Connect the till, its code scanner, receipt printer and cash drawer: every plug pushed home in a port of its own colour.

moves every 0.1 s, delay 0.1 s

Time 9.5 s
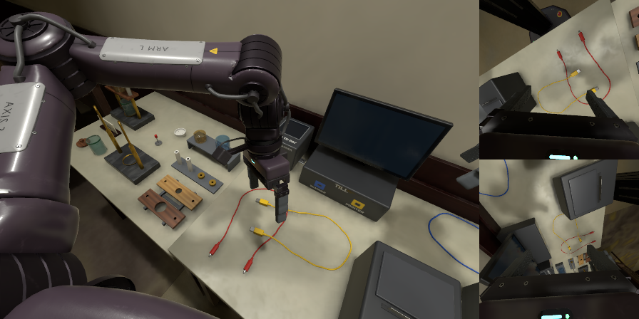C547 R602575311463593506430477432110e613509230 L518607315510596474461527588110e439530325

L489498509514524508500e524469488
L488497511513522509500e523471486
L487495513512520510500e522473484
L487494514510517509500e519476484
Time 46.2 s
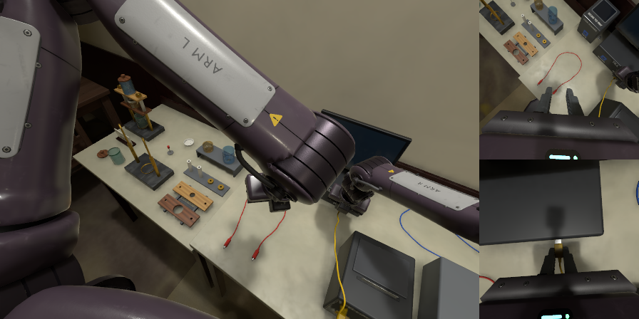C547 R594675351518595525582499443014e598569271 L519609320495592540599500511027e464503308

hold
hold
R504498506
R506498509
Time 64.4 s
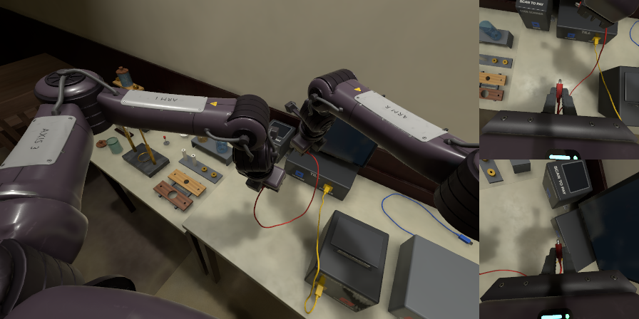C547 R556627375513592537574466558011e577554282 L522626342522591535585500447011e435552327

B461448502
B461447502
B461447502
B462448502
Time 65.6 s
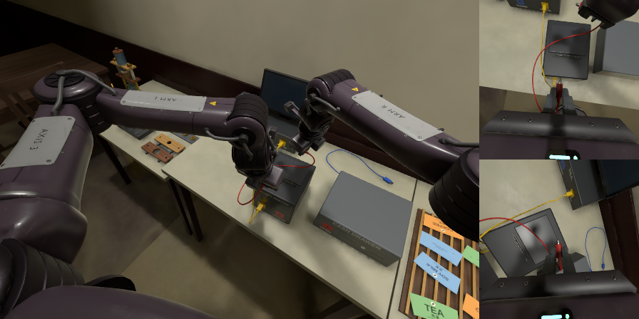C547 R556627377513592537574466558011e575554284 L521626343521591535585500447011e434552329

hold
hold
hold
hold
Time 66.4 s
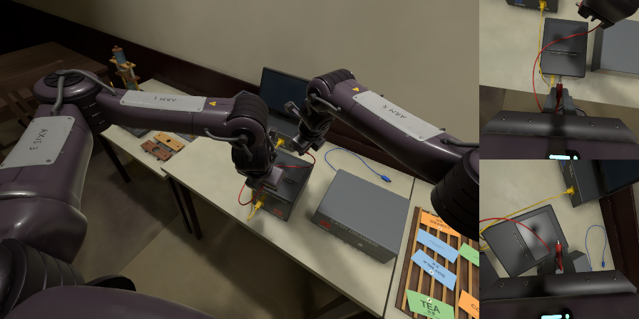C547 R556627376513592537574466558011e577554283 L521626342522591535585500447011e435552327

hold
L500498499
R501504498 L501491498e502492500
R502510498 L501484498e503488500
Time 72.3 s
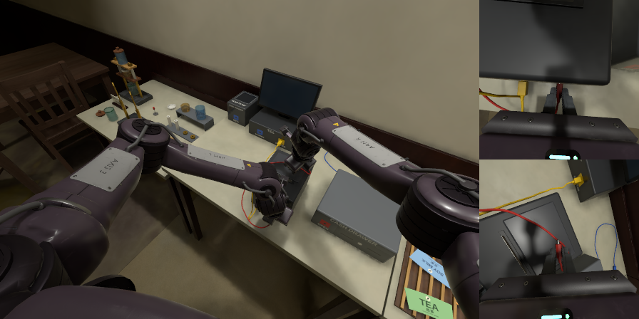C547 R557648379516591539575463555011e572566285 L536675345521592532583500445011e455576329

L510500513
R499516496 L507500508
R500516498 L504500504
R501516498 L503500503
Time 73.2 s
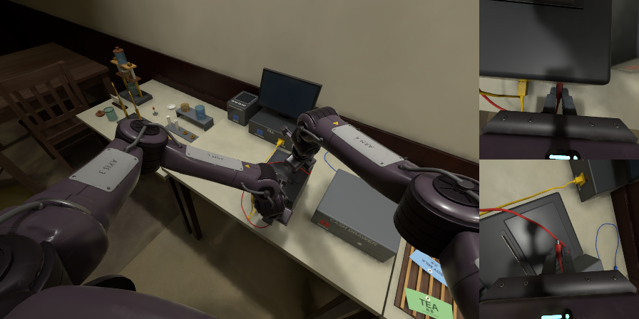C547 R556648378515591538575465556011e571566285 L536675345522592534584500446011e454576328

hold
hold
R501506498 L501500499
R501498498 L501500500500500500514
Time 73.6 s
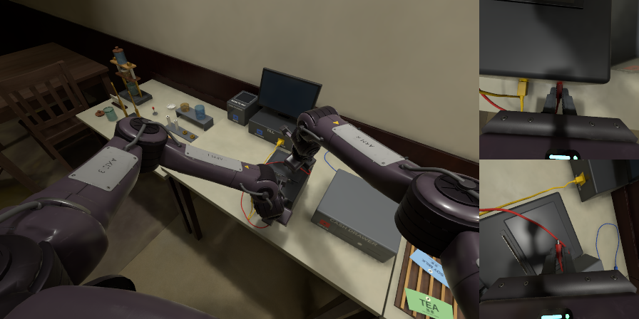C547 R556648378515592538575465556011e571566285 L535675344522591534584500446011e453575328

R501496498
hold
hold
L500500499
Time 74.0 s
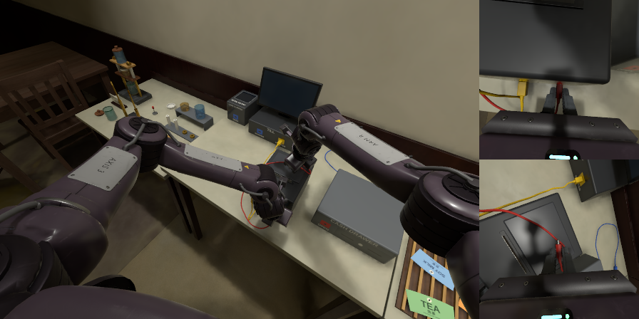C547 R556647376515592537575465556011e572565283 L535675343522591534584500445019e453575327

hold
R500498497
R500494498
R501489498
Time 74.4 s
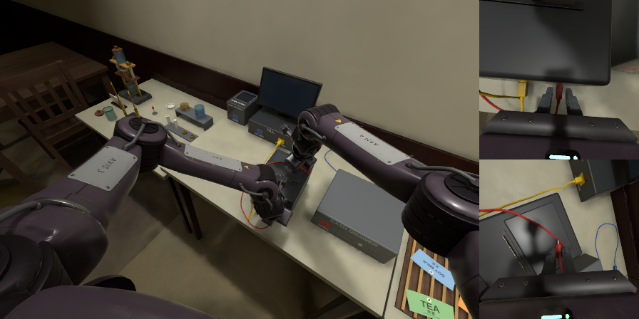C547 R555646376515592537575465556011e573564283 L535675343522591534584500445025e453575327

R501482497
R500474497
R501465497499501501500
R500461496499502501500
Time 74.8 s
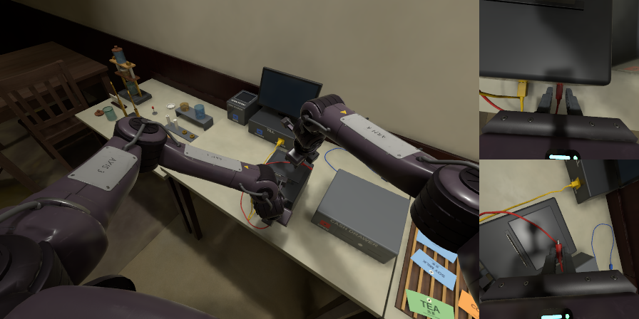C547 R556640376515592537575465556011e574561283 L535675343522591534584500445025e453575327

R501464489498505502500e501481501 L499495497
R502472480497508504500e509485497 L498489495
R505482467497510505500e524489492 L496480492
R506493455497511506500e534488488 L494473488
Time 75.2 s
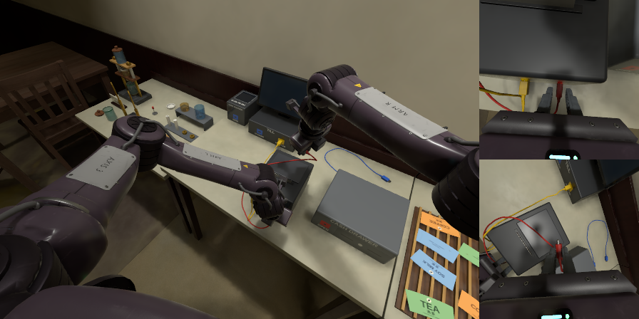C547 R556625373514593535579468553011e578553282 L535674342522591534584500446025e452574327

R508498449497511507500e538486483 L492464486
R507500447497511507500e535481480 L492459485
R507502445496512507500e531479478 L494459490499500501500
R506501446496512507500e529480476 L498462498498501502503
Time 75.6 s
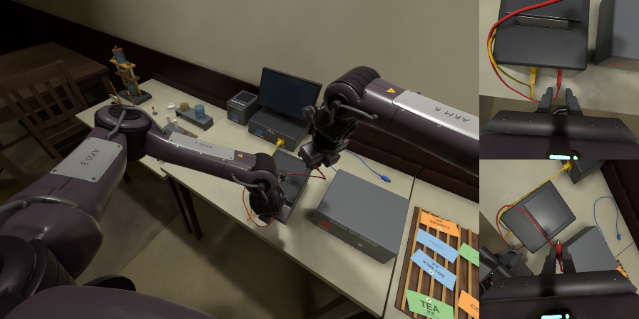C547 R558622352510595528590479538011e595546274 L531658337523591534584500445025e446567328

R506501447497511507500e527480474 L505471511496502503500
R506503449498511507500e524480473 L513480524494504505505
R505510456498512507500e521493477 L518487533492505506500
R504519466498511507500e519507482 L520490536492505506500
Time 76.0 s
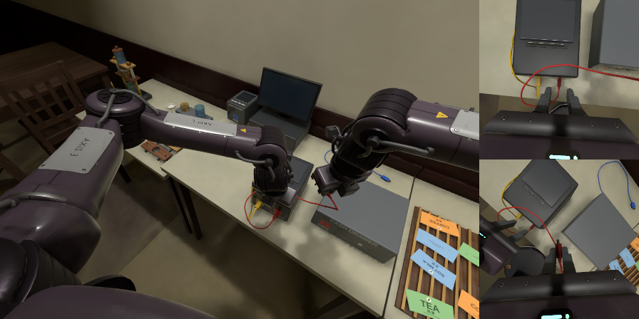C547 R561622329505597524597490522011e608536262 L533645342519594528582500442030e449560330

R502530479498509506500 L518491536492506507500
R500537491499507504500 L517492534493506506500
R499531497500504502500 L512494526495504504500
R499520499500501501500 L506496516497502503500e528492496
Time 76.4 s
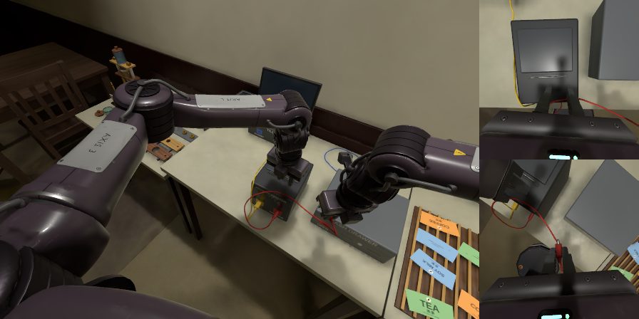C547 R562632320500598521600498509011e613542258 L540641356513598516577501436030e463557329

R499509498 L502496507
R498501498
hold
hold
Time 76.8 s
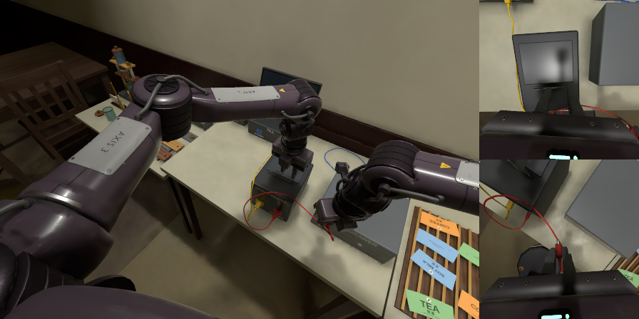C547 R562640319499598521600500506011e613545258 L543640362509599511575501434030e470554328

hold
hold
R499500500 L499500498
R498499500 L498500497
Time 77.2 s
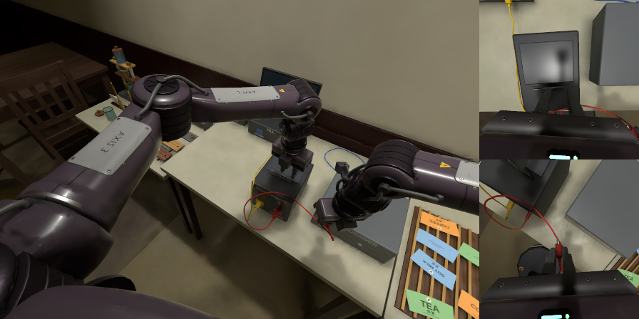C547 R562640319499598521600500507011e613545258 L543640362509599512575501434030e470554328

R498499500
hold
L499499499
hold
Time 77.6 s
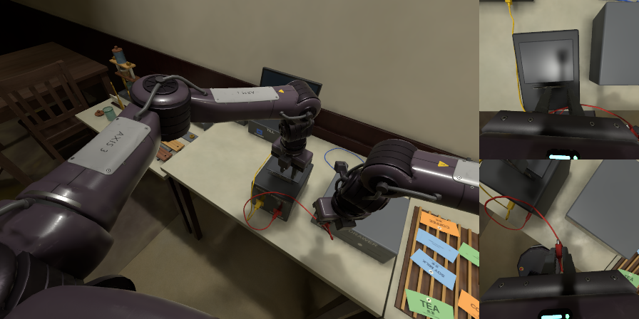C547 R562640320499598521600500507011e613545259 L543640362510599512575501434030e469554328

B501501498
B502506490
B505514478
B509522466
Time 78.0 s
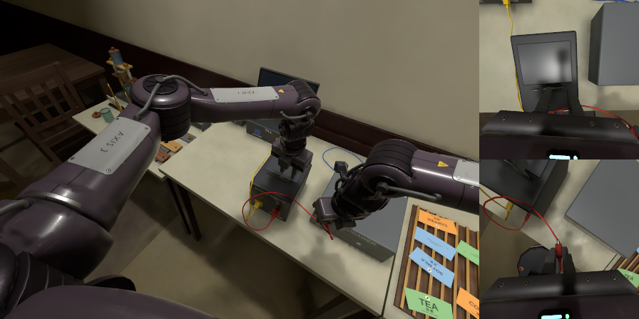C547 R561640320499598521600500507011e613545260 L543640362509599512575501434030e468554328

B512528455
B514534446
B517538439
B519542432
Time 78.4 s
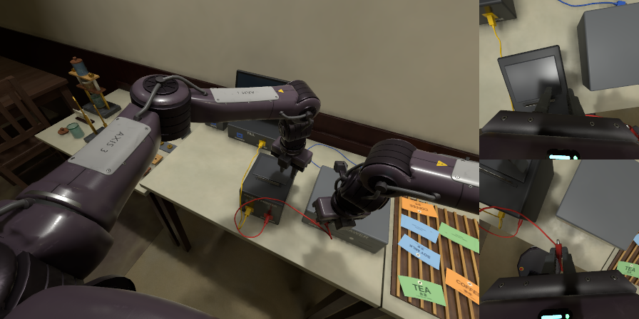C547 R562640320499598521600500507011e614545260 L543640363509599512575501434030e468554326

B520544427
B521545425
B521545426
B520545428
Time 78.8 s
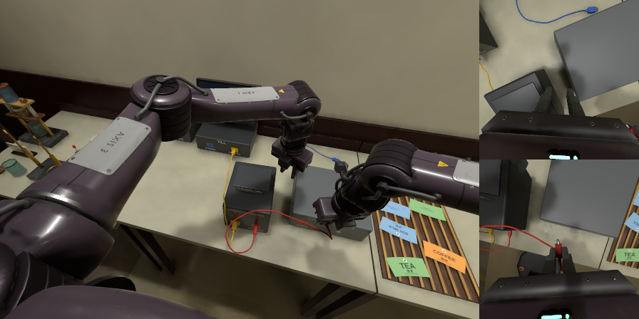C547 R562640320499598521600500507011e614545260 L543640362510599512575501434030e469554325

B519543431
B518539436
B516534443
B513529452
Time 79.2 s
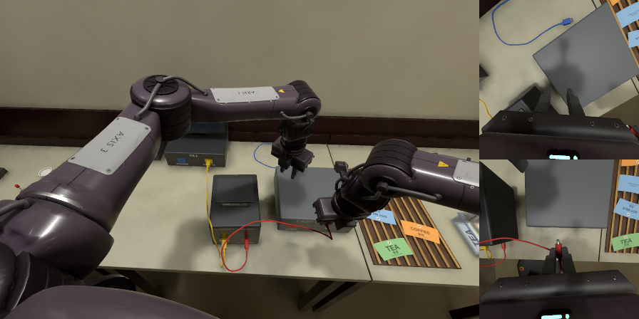C547 R562640320499598521600499507011e614545259 L543640362510599512575500434030e469554326

B509523463
B506516474
B503509486
hold
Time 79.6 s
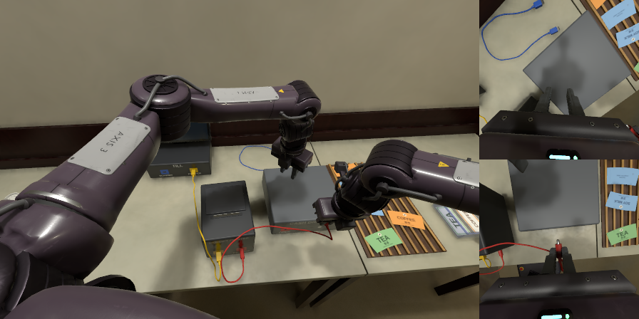C547 R562640319499598521600499507011e614545258 L543640362510599512575500434030e469554327

hold
hold
hold
hold
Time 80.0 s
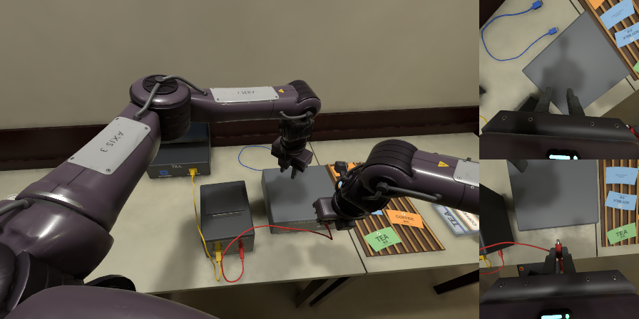C547 R562640320499598521600500507011e613545259 L543640362509599512575501434030e469554328

hold
hold
hold
hold
hold
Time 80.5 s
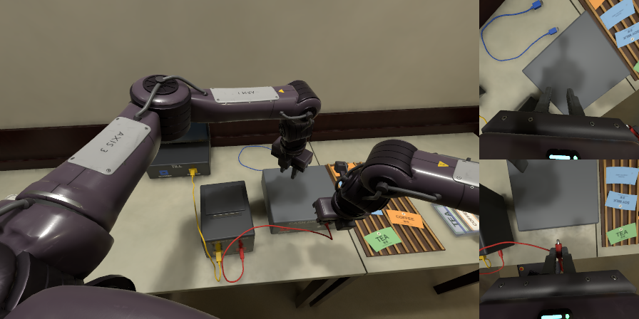C547 R562640320499598521600500507011e613545259 L543640362509599512575501434030e469554328

Re496492503
Re491479505
Re489477506
Re489478505
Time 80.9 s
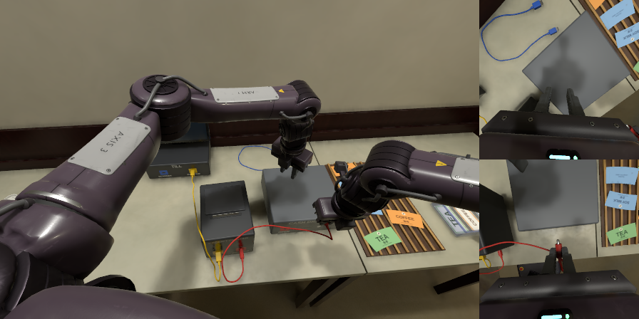C547 R562640320499598521600500507011e611541259 L543640362509599512575501434030e469554328

Re487477505
hold
hold
hold
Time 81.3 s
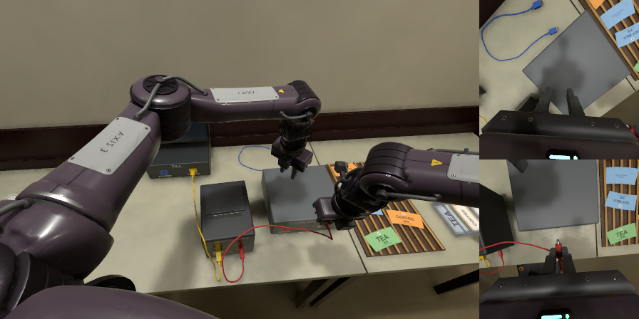C547 R562640320499598521600499507011e607532261 L543640362510599512575501434030e469554328

R499505499 L498505499
R498513499 L495511499
R497523499e503528507 L491520499500499500500
R496532500500499500500e504537507 L490525499
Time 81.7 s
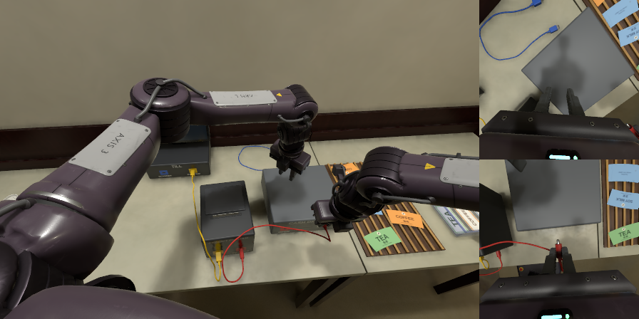C547 R561644320499598521600500507011e607534262 L542644362509599512575501434030e469556328

R496538500e500536508 L491522499499499500500
R496539500e494528510 L494514499499499500500
R496537499501499500500e494526508 L496506499
R496534499e498533503 L498501498
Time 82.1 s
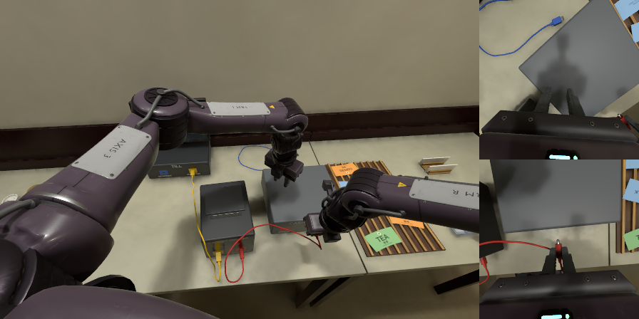C547 R560659320499598520600500507011e607548265 L539651362509599511576500435030e467560328

R497525499
R498516498
R499507499
hold
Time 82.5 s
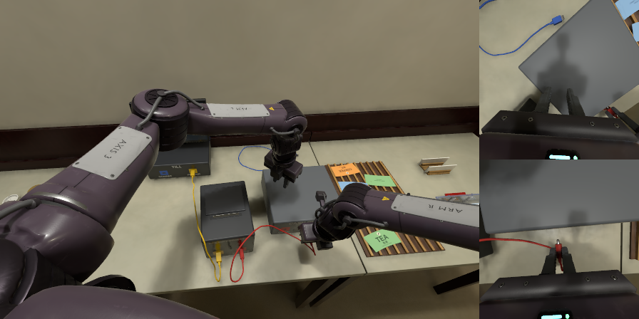C547 R559672320498598521600500508011e606559266 L539653362509599511576500435030e467561328

hold
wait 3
L500498498
hold
hold
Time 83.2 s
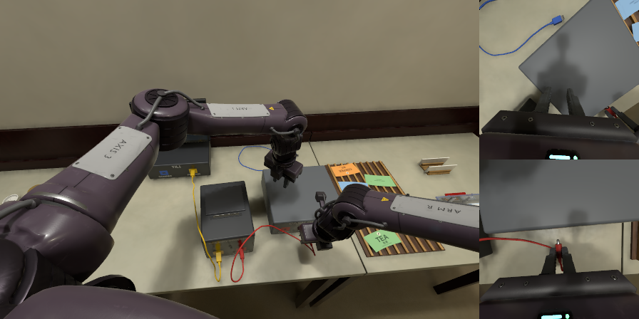C547 R559672320498598521600500508011e606559266 L539653362509599511576500435030e467561328

hold
R495500499 L498504499
R489502499 L498509500
R481503500 L498514500
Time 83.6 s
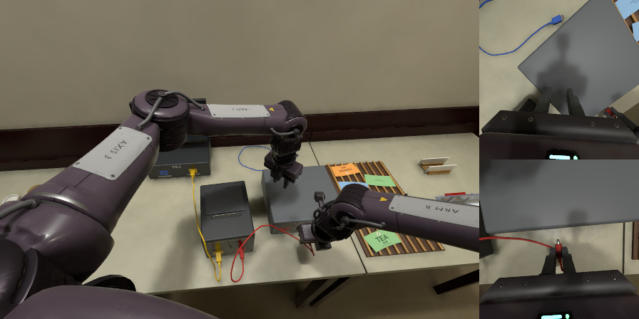C547 R557672320498598521600500508011e605560267 L539654362509599511576500435030e467561328

R475504500 L498517500
R472505499 L498514500
R474505500e482507512 L498510499
R480503502e484506510 L499507498
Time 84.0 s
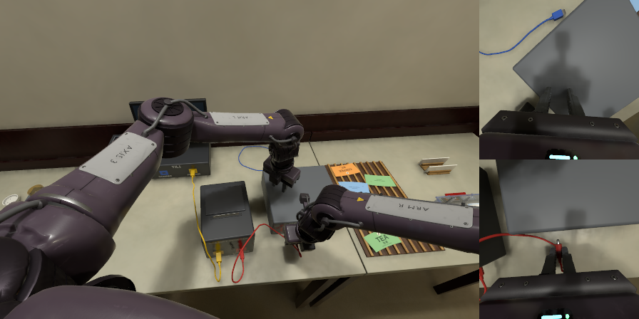C547 R548674320498598521600500508011e600563271 L539660363509599511576500435030e468565327

R487502503e488504507 L500506499
R494501504 L500506499
R499500504 L500509499
L500511499
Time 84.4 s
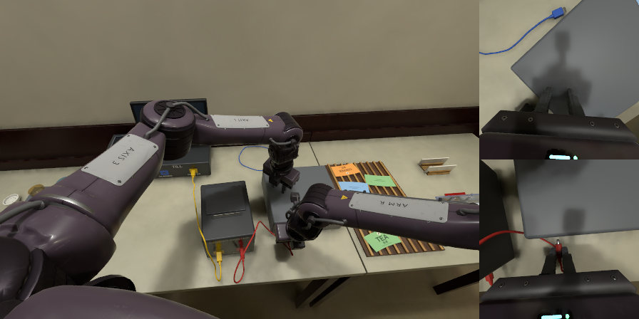C547 R542675323499598521600500508011e595565275 L539662363509599511576500435030e469566328

L500512499
hold
hold
hold
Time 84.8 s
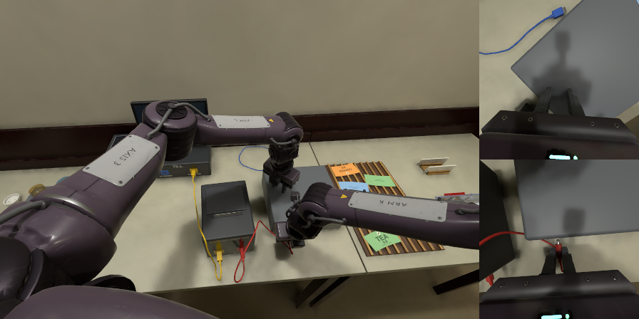C547 R542675324499598521600500508011e595565276 L539662364509599511576500435030e470566328

hold
R501500501
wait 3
R501500501
R501500502
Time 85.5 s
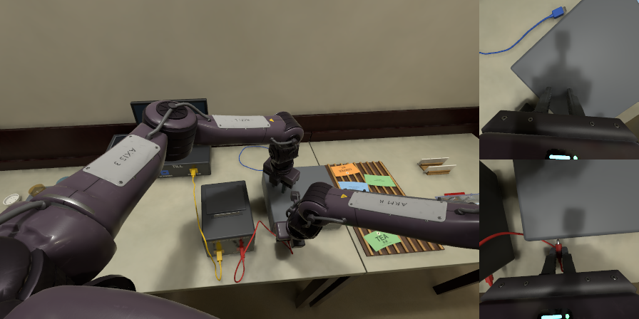C547 R543675324498598521600500508011e595565276 L539662364509599511576500435030e470566328

R501500503
R500500504
R500500505
R500499506 L500512499500500500500
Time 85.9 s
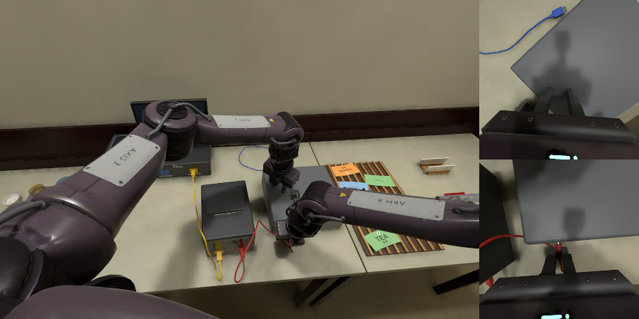C547 R543676325498598521600500508011e594565276 L539662364509599511576500435030e470566328

R501499507
R500499508
hold
hold
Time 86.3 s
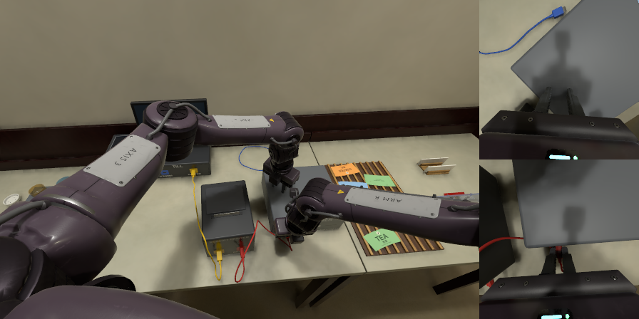C547 R542676327499598520600500509011e593565277 L539662364509599511576500435030e471566329

R500500511 L500512497
R500500515 L500512496
R500500517 L500512495
R500500517 L500512494
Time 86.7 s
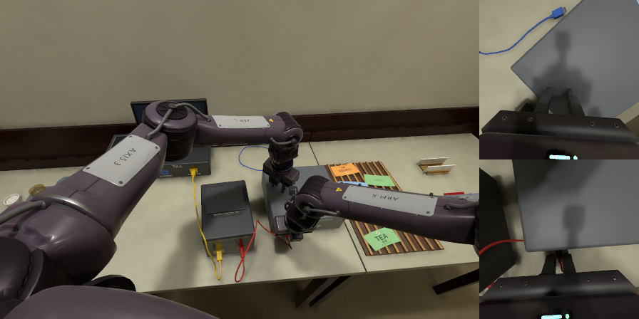C547 R542676328498598519600500509011e592566278 L539662365509599511576500435029e470566329

R500500517503501501500
R500500515
R501499510 L500513497
R501499505 L500513499
